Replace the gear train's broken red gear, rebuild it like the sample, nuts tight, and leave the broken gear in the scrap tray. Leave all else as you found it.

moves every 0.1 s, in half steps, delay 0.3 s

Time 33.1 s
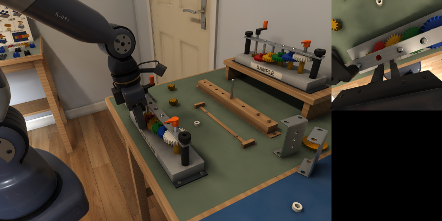C532 R473592381511599504537500407019e413476346

hold
hold
hold
hold
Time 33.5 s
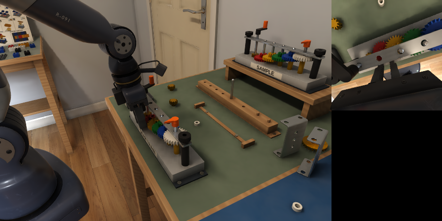C532 R473592381511599504538500408019e414476346

hold
R500498500500500500510
R500498500500500500506
hold
R501500498
R497496496
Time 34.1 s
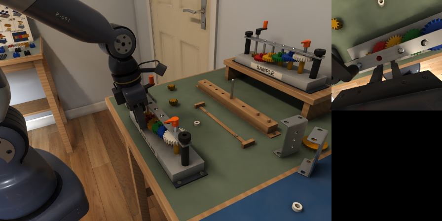C532 R473592381511599504538500408026e414476346

R490486493
R492464489
R497436488
R509420491
R521420499499498502500
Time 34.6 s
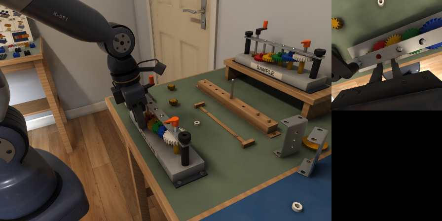C532 R472591380511599505538500408025e412476345

R541440511497496505500
R563468525493494510500
R582488538492494512500
R588498543494494513500
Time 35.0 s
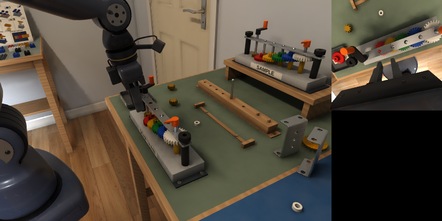C532 R474575379511599505539500408025e403476340

R592502543496496509500
R595504547
R595504547
R595504547502500501500
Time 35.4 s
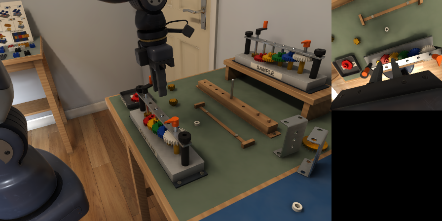C532 R490571386502600500543499410025e421477349

R595504547
R596504549
R592504548
R592504548
